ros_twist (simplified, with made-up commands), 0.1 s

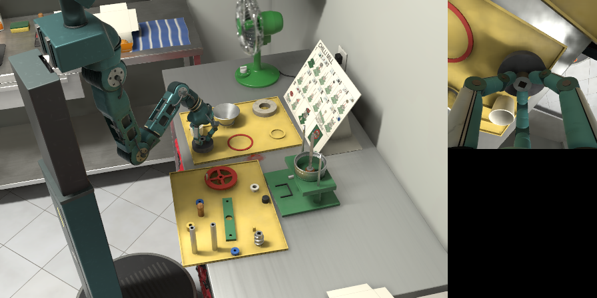R 418 59 63, 0 1 -100, -93 37 0, 22, tips 0 -19 152, 17 10 152, -17 10 153. Base. Camera -313 -1377 1356, 38 66 -64, 85 -53 -4

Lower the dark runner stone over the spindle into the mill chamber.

twist: {linear: {x: 0.121, y: -0.069, z: 0.166}, angular: {x: -0.08, y: 0.00, z: -0.26}}
gripper: {position: 0.007}
thumb: {thumb_x: 0.000, thumb_y: 0.014, thumb_z: -0.008}
index: {index_x: -0.026, index_y: -0.013, index_z: -0.015}
middle: {middle_x: 0.013, middle_y: -0.017, middle_z: -0.015}
cmd_vel: {linear: {x: 0.000, y: 0.000}, angular: {z: 0.00}}
